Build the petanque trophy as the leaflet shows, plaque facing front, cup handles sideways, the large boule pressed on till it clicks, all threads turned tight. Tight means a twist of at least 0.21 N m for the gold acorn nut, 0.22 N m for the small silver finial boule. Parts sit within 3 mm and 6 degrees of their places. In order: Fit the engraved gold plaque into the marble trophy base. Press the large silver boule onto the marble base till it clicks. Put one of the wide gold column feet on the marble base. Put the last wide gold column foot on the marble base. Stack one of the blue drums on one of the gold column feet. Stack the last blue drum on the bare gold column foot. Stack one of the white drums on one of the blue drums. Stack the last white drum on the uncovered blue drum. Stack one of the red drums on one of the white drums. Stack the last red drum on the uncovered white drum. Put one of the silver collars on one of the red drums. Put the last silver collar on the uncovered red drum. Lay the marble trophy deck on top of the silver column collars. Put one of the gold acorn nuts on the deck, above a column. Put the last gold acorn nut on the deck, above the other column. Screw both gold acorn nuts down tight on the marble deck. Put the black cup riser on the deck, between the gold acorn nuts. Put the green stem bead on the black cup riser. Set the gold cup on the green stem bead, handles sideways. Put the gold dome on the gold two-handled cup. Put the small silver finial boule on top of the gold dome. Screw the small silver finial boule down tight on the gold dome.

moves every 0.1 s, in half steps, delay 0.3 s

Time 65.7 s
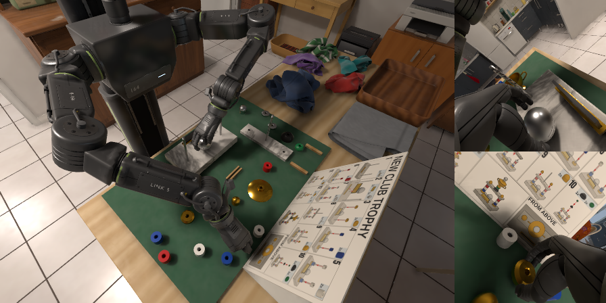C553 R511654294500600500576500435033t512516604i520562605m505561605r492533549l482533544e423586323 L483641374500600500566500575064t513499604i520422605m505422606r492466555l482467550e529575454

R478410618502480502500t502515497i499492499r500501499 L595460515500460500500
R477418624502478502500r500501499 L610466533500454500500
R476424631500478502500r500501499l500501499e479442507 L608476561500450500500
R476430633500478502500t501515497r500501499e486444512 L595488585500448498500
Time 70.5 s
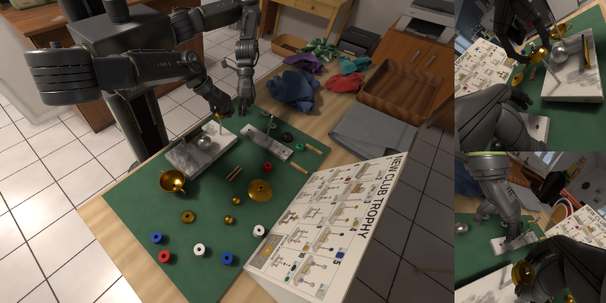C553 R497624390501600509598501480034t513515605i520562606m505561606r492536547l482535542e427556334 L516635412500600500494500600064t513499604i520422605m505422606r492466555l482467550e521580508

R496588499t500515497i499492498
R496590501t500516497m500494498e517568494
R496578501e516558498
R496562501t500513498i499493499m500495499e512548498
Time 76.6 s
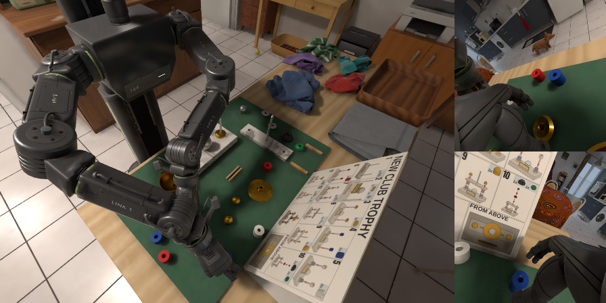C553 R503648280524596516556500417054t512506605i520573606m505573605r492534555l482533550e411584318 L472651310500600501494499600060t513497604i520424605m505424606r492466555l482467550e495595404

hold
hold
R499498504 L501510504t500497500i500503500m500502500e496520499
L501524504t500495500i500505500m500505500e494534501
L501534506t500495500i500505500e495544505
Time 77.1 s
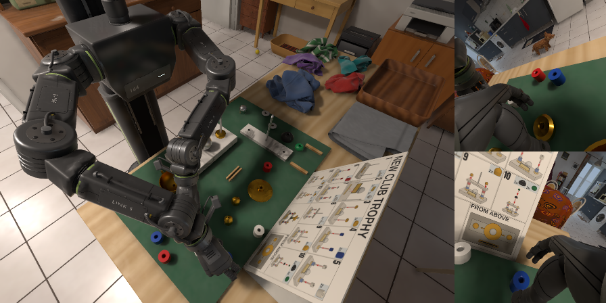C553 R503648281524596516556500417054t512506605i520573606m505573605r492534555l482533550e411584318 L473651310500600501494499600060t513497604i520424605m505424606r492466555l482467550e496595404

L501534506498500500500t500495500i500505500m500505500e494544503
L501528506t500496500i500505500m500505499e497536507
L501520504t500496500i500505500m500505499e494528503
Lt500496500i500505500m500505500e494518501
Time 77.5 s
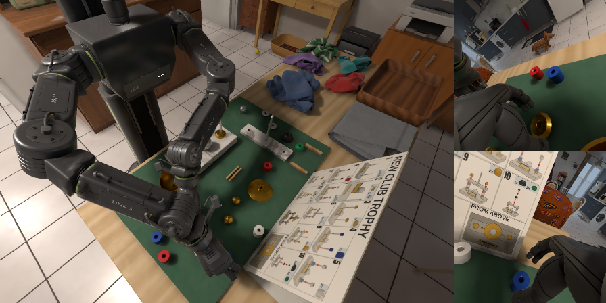C553 R503648281524596516556500417054t512506605i520573606m505573605r492534555l482533550e411584318 L473654310500600501494499600052t513493604i520429605m505428606r492466555l482467550e496598404

Lt500496500i500505500m500505500
Lt500496500i500505500m500505500
Lt500496500i500505500m500505500
Lt500501500i500503500m500505500
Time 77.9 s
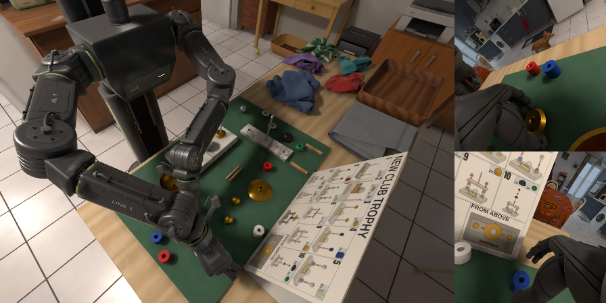C553 R503648281524596516556500417054t512506605i520573606m505573605r492534555l482533550e411584318 L473658311500600500494500600041t513488604i520435605m505434605r492466555l482467550e495603405

Lt500497500i500502500m500501500
Lt500490499i499504499m500502499r500500499l500500499
Lt501484497i499506498m500504498r500500497l500500498
Lt501483497i499507499m500506498
Lt501483497i499508499m500507498l501500498
Lr500500498l501499498
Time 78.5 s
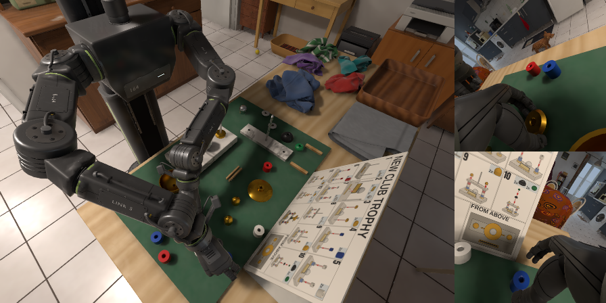C553 R503648281524596516556500417054t512506605i520573606m505573605r492534555l482533550e411584318 L473658311500600500494500600036t513487605i520439606m505439605r492466555l482467550e495603405

Lr500500498
Lr500500498l500500498
hold
L501498504r500500498l500500498
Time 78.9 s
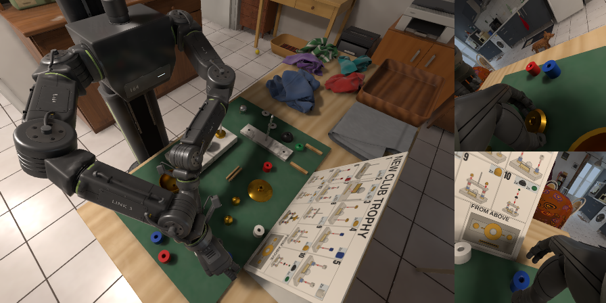C553 R503648281524596516556500417054t512506605i520573606m505573605r492534555l482533550e411584318 L473658311500600500494500600033t512485605i520439605m505439605r492466551l483466546e495603405

L507484505
L516466510
L533440522r499499498l500499499
L551420535
L560402552t501489498i500506498m500505499
L560392568t501488498i499507499r500499499l500499499
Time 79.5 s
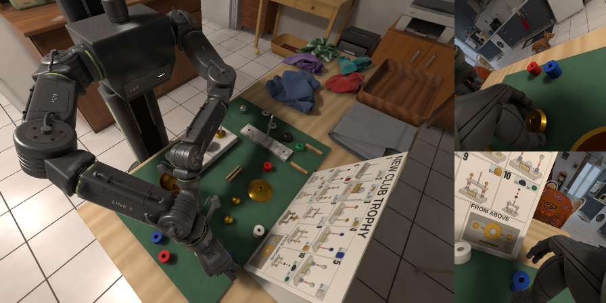C553 R503648281524596516556500417054t512506605i520573606m505573605r492534555l482533550e411584318 L474657311500600500494500600033t512485605i520439606m505439605r492466549l482466544e496602406

L546386584t501486497i499508498m500506498e578442566
L530386597t501484497m500507498r500499499e575440574
Re504506501 L507390608i499509498e567438573
L488396615
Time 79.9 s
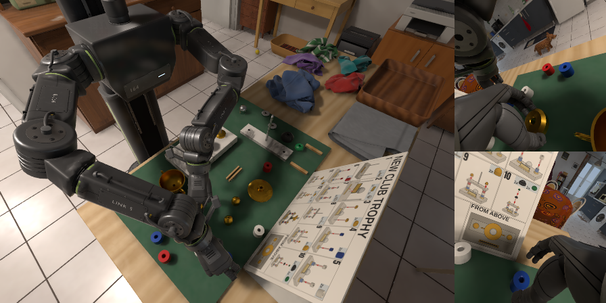C553 R503648281524596516556500417054t512506605i520573606m505573605r492534555l482533550e411584318 L482643317500600499494501600034t512485605i520439605m505439605r491465547l482465543e506596412

L466406618
L448418620e535434562
L432434619e523428551
L425454612e510414541
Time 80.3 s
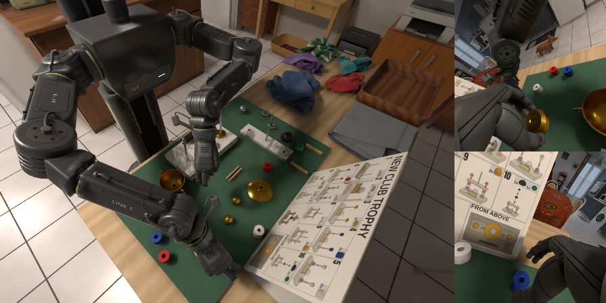C553 R503648281524596516556500417054t512506605i520573606m505573605r492534555l482533550e411584318 L485627332500600499494501600033t512485604i520439605m505439605r491464547l482465542e517587424

L430480593e504434530
L445502568e500460516
L466510543
L481508523
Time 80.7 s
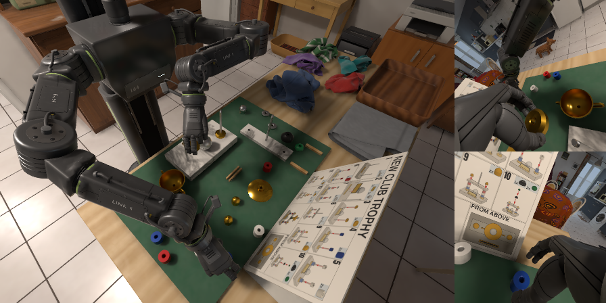C553 R503648281524596516556500417054t512506605i520573606m505573605r492534555l482533550e411584318 L476615350500600498494502600033t512485604i520439605m505439605r491464547l482465542e522577433

hold
hold
hold
hold
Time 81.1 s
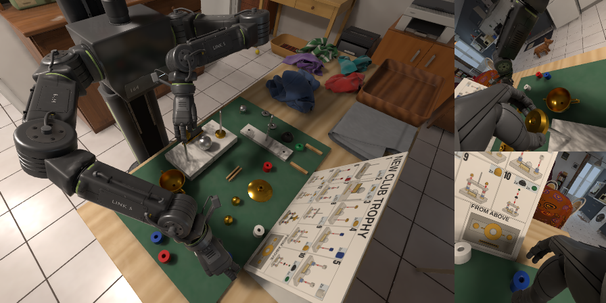C553 R503648281524596516556500417054t512506605i520573606m505573605r492534555l482533550e411584318 L469616358500600499494501600033t512485604i520439605m505439605r491464547l482465542e522571435

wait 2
L500502502
L500504502502500502500
L501508504
L501510504
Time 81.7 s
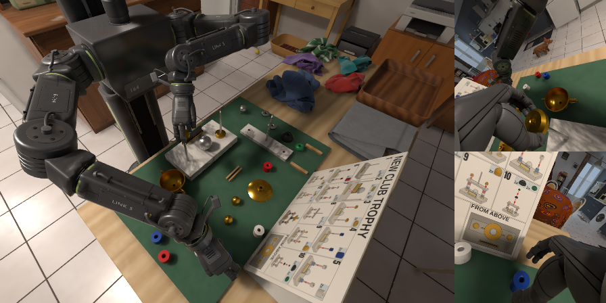C553 R503648281524596516556500417054t512506605i520573606m505573605r492534555l482533550e411584318 L469616358500600500494500600033t512485604i520439605m505439605r491464547l482465542e522571435

L501512504
L498512502
L498512502
L498512502
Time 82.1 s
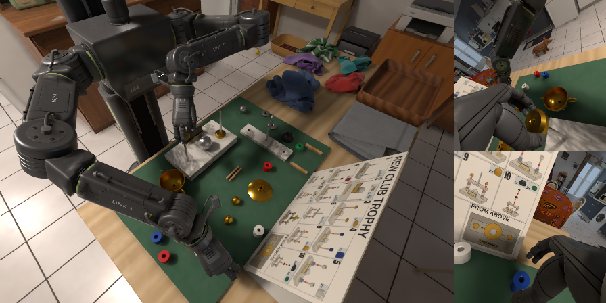C553 R503648281524596516556500417054t512506605i520573606m505573605r492534555l482533550e411584318 L469617358499600501494499600033t512485604i520439605m505439605r491464547l482465542e522572435

hold
hold
L501502504
hold
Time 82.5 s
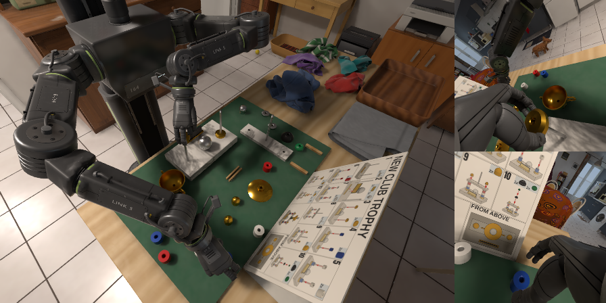C553 R503648281524596516556500417054t512506605i520573606m505573605r492534555l482533550e411584318 L469619358499600501494499600033t512485604i520439605m505439605r491464547l482465542e522573434

hold
hold
L500510502499500506500
L500522502500500512500
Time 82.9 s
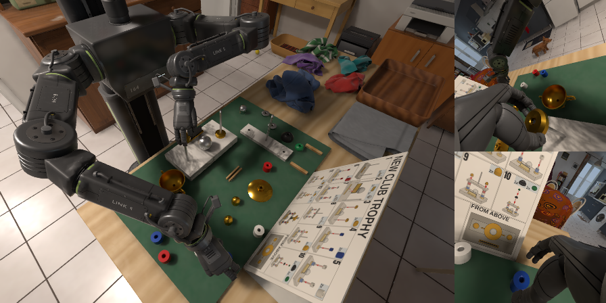C553 R503648281524596516556500417054t512506605i520573606m505573605r492534555l482533550e411584318 L469620358499600501494499600033t512485604i520439605m505439605r491464547l482465542e522574434

L502536502499500522500t502484497
L505544503496500531500
L505550503495500535500
L505556503495500537500
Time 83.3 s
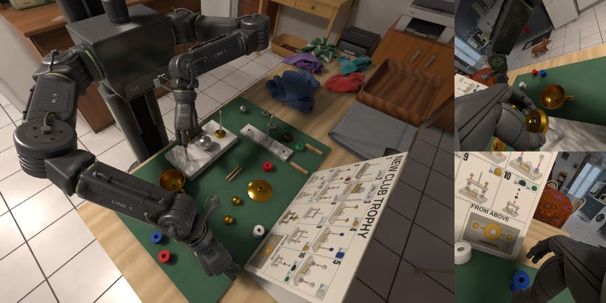C553 R503648281524596516556500417054t512506605i520573606m505573605r492534555l482533550e411584318 L469622358496600501494499600033t512485604i520439605m505439605r491464547l482465542e523575435

L503566504
L501578504498500516500e506558517
L498586502
L498588502
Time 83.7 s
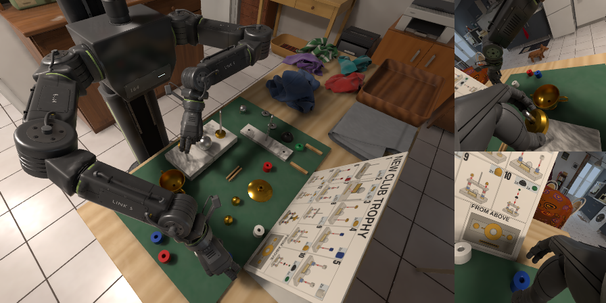C553 R503648281524596516556500417054t512506605i520573606m505573605r492534555l482533550e411584318 L469630358478597499494500600033t513485604i520439605m505439605r491464547l482465542e526585439

L498578502
L498562502
L498540502
hold
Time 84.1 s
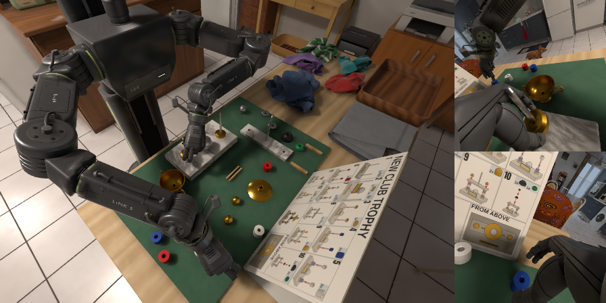C553 R503648281524596516556500417054t512506605i520573606m505573605r492534555l482533550e411584318 L469643358473596499494500600033t512485604i520439605m505439605r491464547l482465542e527594441

hold
hold
hold
L498498502
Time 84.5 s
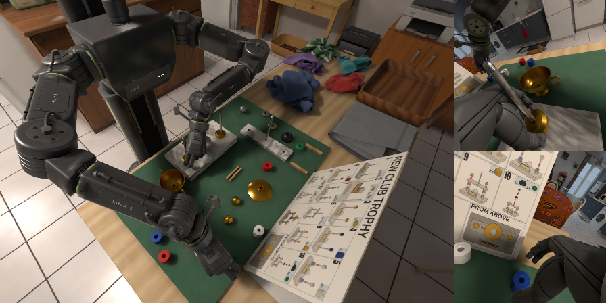C553 R503648281524596516556500417054t512506605i520573606m505573605r492534555l482533550e411584318 L469649358473596499494500600033t512485604i520439605m505440605r491464547l482465542e526599442

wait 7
R499512504t500502500i500498500m500497500 L498500502t502489498i499506499m500504499
R497528505t500504500i500497500m500495500 L498502502t501497500i500502500m500501500
R497538505i500496500m500495500 Lt500501500i500499500m500499500
R496542503t500504500i500496500m500495500 Lt500501500i500499500m500499500
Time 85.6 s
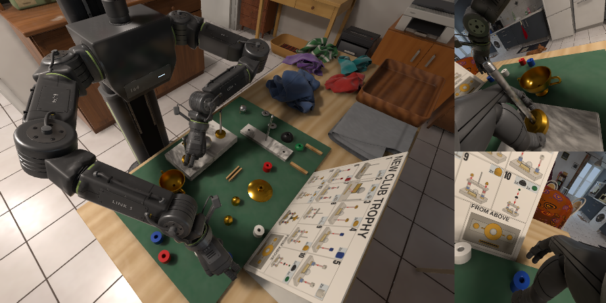C553 R503648281524596516556500417054t512506605i520572606m505573605r492534555l482533550e411584318 L469649358473596499494500600033t512485604i520439605m505439605r491464547l482465542e526599442

R496532503t500504500i500496500m500495500 Lt500501500i500498500m500498500
R498522502t500504500i500495500m500495500 Lt500502500i500497500m500497501
R498510502500502500500t500504500i500495500m500495500 L498500502t500506500i500493500m500492501r500500501l500500501
Rt500504500i500494500m500495500 Lt500508500i500491500m500486501r500501503l500501503
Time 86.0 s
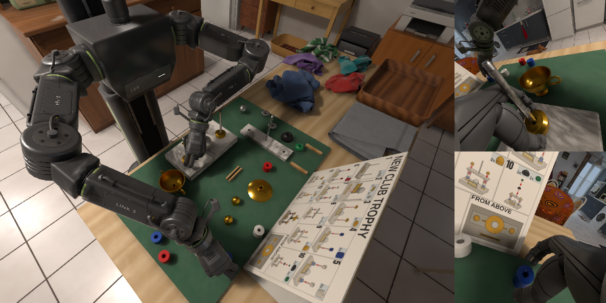C553 R503654281524596516556500417044t512510605i520568606m505567605r492534555l482533550e412587318 L469649358473596498494500600037t512487605i520438606m505439604r491464547l482465542e526599442

Rt500504500i500494500m500495500 Lt500505500m501485501r500502506l501502505
Rt500505500i500494500m500495500 Lm501487501r500500504l500501503
Rt500505500i500494500m500495500 Lm501491501r500500502l501502503
Rt500505500i500493500m500495500 Lr500500502l500501502
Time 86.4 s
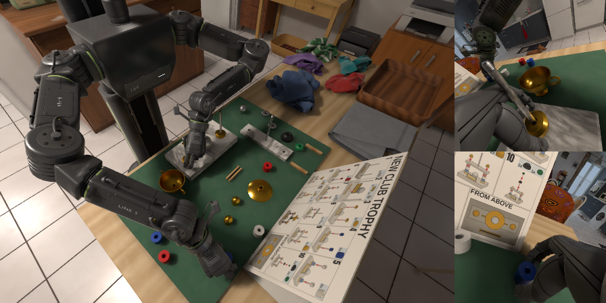C553 R503656281524596516555500417033t512515605i520561606m505560605r492534555l482533550e412588318 L469649359473596498494500600051t512494605i520430606m505431604r492465549l482465544e526599442

Rt500501500i500493500m500495500
Rt500505499i500497499m500499499 Lm500497500l500500501
Rt501512497i499496498m500498498r500500498l501500499 Lm499498500r500500502l500500501
Rt502518495i499494497m500496497l501500498 Lm499499501l500500501
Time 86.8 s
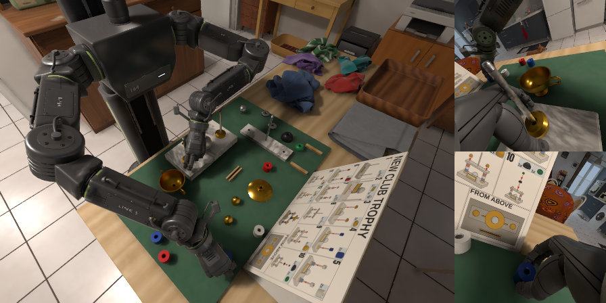C553 R503656281524596516555500416024t512518605i520555606m505555605r492534555l482533550e412588318 L469649359473596498494500600056t512495605i520428606m506423605r492466553l482467548e526599442

Rm500494498r500500497 Lm499500501
Ri499490497m500493498l501500498 Lm499501501
Rr500500498l500500498 Lm499502500
Ri498490497r500500498
